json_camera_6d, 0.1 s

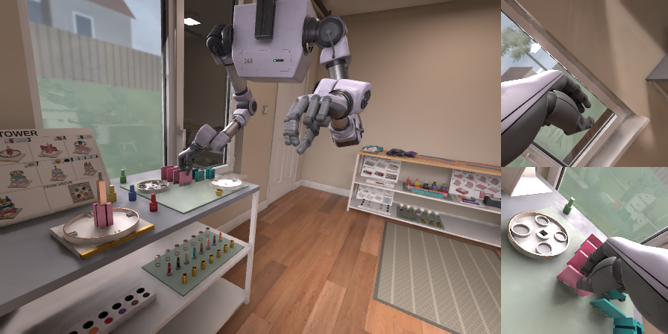R -310 27 1115, -7 97 24, -89 -17 42, 2, tips 14 39 125, 21 56 126, 5 55 126, -11 40 66, -27 38 59. L 91 -47 454, -39 88 -26, 64 46 61, 16, tips 15 -31 125, 22 -62 125, 5 -62 125, -11 -40 66, -27 -38 60. Base. Camera 390, 8 -97 -24
{"right": {"position": [-0.310, 0.027, 1.115], "rotation": [-0.447, 0.188, -0.874, -0.892, -0.171, 0.419], "gripper": 0.002, "thumb": [0.014, 0.039, 0.125], "index": [0.021, 0.056, 0.126], "middle": [0.005, 0.055, 0.126], "ring": [-0.011, 0.040, 0.066], "little": [-0.027, 0.038, 0.059]}, "left": {"position": [0.091, -0.047, 0.454], "rotation": [-0.661, -0.069, 0.748, 0.642, 0.465, 0.610], "gripper": 0.016, "thumb": [0.015, -0.031, 0.125], "index": [0.022, -0.062, 0.125], "middle": [0.005, -0.062, 0.125], "ring": [-0.011, -0.040, 0.066], "little": [-0.027, -0.038, 0.060]}, "base": [0.000, 0.000, 0.000]}

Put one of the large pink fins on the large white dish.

{"right": {"position": [-0.309, 0.027, 1.115], "rotation": [-0.447, 0.189, -0.874, -0.892, -0.171, 0.419], "gripper": 0.000, "thumb": [0.015, 0.046, 0.123], "index": [0.021, 0.052, 0.125], "middle": [0.005, 0.053, 0.125], "ring": [-0.011, 0.040, 0.066], "little": [-0.027, 0.038, 0.060]}, "left": {"position": [0.091, -0.047, 0.454], "rotation": [-0.661, -0.069, 0.748, 0.642, 0.465, 0.610], "gripper": 0.016, "thumb": [0.015, -0.031, 0.125], "index": [0.022, -0.063, 0.125], "middle": [0.005, -0.062, 0.125], "ring": [-0.012, -0.040, 0.066], "little": [-0.027, -0.038, 0.060]}, "base": [0.000, 0.000, 0.000]}
